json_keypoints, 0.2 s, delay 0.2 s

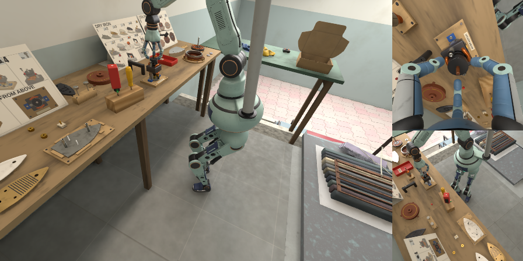R 413 -191 987, 0 0 -100, -10 100 0, 57, tips 0 -37 146, 32 19 146, -31 18 146. Base. Camera 193 950 1412, -7 -75 -66, -99 0 10
{"arm": {"points": [412.6, -191.8, 1107.2, 416.7, -229.8, 987.1, 409.2, -153.1, 987.3], "thumb": [0.0, -36.9, 146.2], "index": [31.6, 18.6, 145.9], "middle": [-31.3, 18.2, 146.4]}, "base": [0.0, 0.0, 0.000]}

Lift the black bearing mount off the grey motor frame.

{"arm": {"points": [412.3, -191.5, 1092.1, 416.5, -229.1, 972.0, 409.2, -153.4, 972.1], "thumb": [0.0, -36.6, 146.7], "index": [31.5, 18.3, 146.3], "middle": [-30.6, 17.8, 147.3]}, "base": [-0.1, 0.1, 0.000]}
